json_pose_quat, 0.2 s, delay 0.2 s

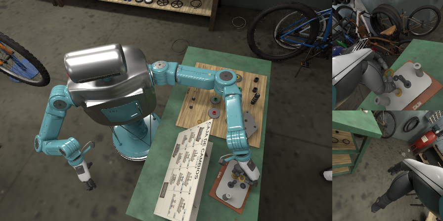R 425 -226 17, -10 0 -100, 100 0 -10, 96, tips 15 -12 123, 21 106 124, 4 106 125. L 657 441 144, 8 -15 -99, -81 -59 2, 11, tips 16 -28 107, 18 -64 109, 7 -44 65. Base. Camera 740 138 1026, -49 8 -87, 26 96 -6
{"right": {"position": [0.425, -0.226, 0.017], "rotation": [0.034, -0.706, -0.706, 0.035], "gripper": 0.096, "thumb": [0.015, -0.012, 0.123], "index": [0.021, 0.106, 0.124], "middle": [0.004, 0.106, 0.125]}, "left": {"position": [0.657, 0.441, 0.144], "rotation": [0.047, 0.887, -0.453, 0.072], "gripper": 0.011, "thumb": [0.016, -0.028, 0.107], "index": [0.018, -0.064, 0.109], "middle": [0.007, -0.044, 0.065]}, "base": [0.000, 0.000, 0.000]}

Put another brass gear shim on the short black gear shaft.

{"right": {"rotation": [0.034, -0.706, -0.706, 0.033]}, "left": {"position": [0.660, 0.437, 0.132], "rotation": [0.047, 0.889, -0.450, 0.073], "gripper": 0.000, "thumb": [0.016, -0.030, 0.105], "index": [0.019, -0.059, 0.106]}}
